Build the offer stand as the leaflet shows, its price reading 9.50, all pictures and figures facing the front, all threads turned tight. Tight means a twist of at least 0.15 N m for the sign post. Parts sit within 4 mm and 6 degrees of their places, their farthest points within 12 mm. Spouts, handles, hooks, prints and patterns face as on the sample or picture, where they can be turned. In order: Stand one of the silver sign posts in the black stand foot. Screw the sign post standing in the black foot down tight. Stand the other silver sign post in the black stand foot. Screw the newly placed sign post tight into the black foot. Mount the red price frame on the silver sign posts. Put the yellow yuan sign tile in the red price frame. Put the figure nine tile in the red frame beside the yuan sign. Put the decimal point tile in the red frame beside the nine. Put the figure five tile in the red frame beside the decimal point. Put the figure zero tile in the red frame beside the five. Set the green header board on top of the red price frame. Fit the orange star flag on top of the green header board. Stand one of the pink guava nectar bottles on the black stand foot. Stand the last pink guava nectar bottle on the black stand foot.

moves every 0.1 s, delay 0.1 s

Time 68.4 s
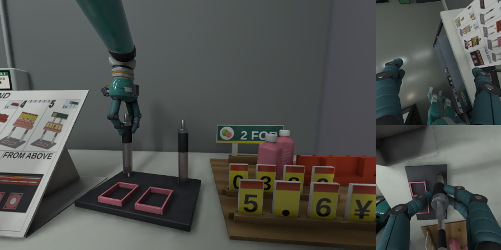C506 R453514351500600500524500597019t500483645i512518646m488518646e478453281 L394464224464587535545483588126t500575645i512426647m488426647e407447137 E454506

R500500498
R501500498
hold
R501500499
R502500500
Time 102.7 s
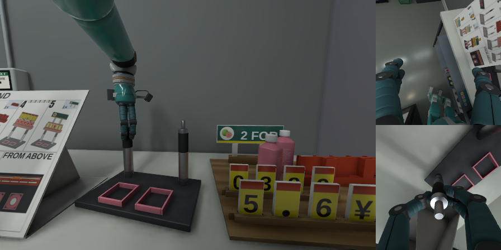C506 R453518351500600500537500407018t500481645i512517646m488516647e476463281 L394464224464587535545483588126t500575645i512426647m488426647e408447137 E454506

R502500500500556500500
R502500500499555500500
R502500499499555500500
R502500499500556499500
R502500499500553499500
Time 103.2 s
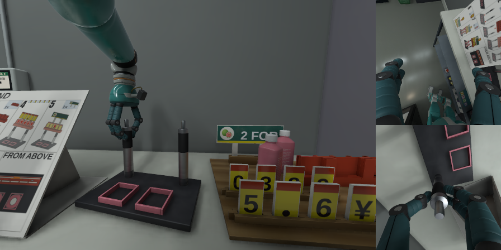C506 R454518352500600500438500421018t500481645i512517646m488516647e476465280 L394464224464587535545483588126t500575645i512426647m488426647e408447137 E454506

R500500500500498500500
Ri500490497m500483494
hold
hold
hold
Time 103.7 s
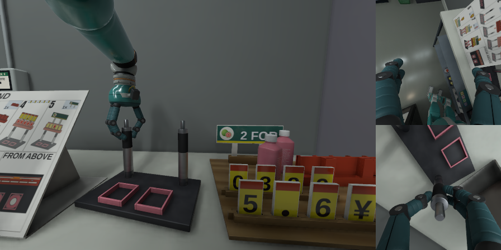C506 R454518351500600500431500427018t500482645i512516646m488518647e476465281 L394464224464587535545483588126t500575645i512426647m488426647e408447137 E454506

R498500501500506500500
R498500501500512500500
R498500501500514501500
R498500501501515500500
R498500501501516500500
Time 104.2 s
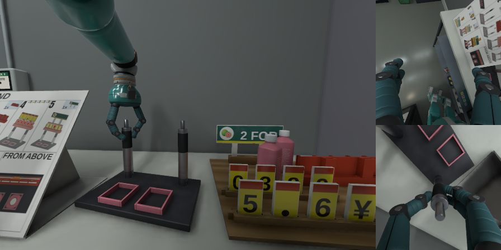C506 R454518351500600500419500442018t500482645i512515646m488518647e476466281 L394464224464587535545483588126t500575645i512426647m488426647e407447137 E454506

R498500501500515500500
R498500502500509500500
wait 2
R498499502t500513495i500494498m500486495
Rt500505499i500498500m500495499
R498498502t500499500i500501500m500501500
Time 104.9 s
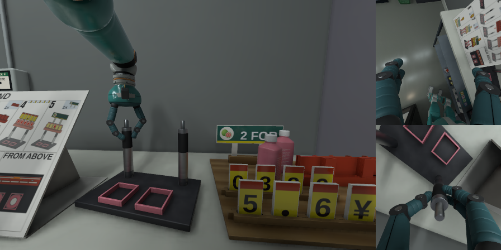C506 R454518351500600500412500453018t500481645i512514646m488519647e476466281 L394464224464587535545483588126t500575645i512426647m488426647e407447137 E454506

Rt500498500i500502500m500502500
Rt500497499i500503499m500503499
R499498502t500497499i500504499m500504499
R499490501t500493500i500510500m500506500
R500480500500501500500t500494500i500511500m500505500
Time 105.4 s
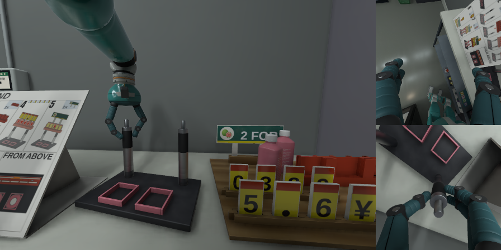C506 R453517352500600500411500454026t500477645i512519646m488522646e476465281 L394464224464587535545483588126t500575645i512426647m488426647e408447137 E454506

R500472500t500497500i500508500
R500469500i500502500
R500474500
R500482500
R500491500
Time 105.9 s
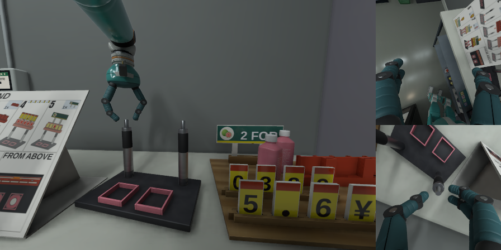C506 R453503351500600500411500454037t500473645i512527646m488526647e477459282 L394464224464587535545483588126t500575645i512426647m488426647e408447137 E454506

hold
hold
R507493500500499501500t500504500i500496500m500496500
R517487500501497501500m500495500e501489493
R534484499501495501500t500504500i500496500m500495500
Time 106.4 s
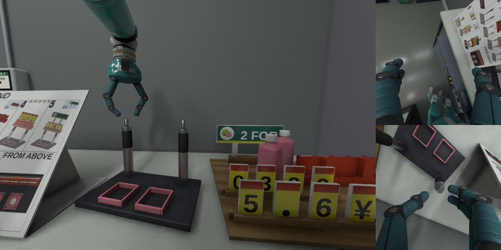C506 R457499351499600501412500453032t500475645i512524646m488524647e478456281 L394464224464587535545483588126t500575645i512426647m488426647e408447137 E454506

R549484497501494501500t500504500i500496500m500495500
R560487497501493501500t500504500i500496500m500495500
R564489497502491501500t500504500i500496500
R565493497502489501500t500503499m500497499e504485497
R566495497502488501500t500502500i500498500m500499500
